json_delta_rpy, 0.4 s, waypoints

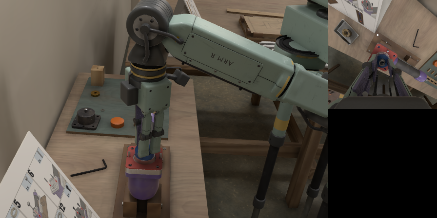R 690 160 202, 0 0 -100, 18 -98 0, 26. Camera 898 758 666, -32 -79 -52, -94 34 6

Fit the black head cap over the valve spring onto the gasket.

{"arm": {"position": {"x": 0.9, "y": -9.5, "z": 20.6}, "grip": 0.55}}
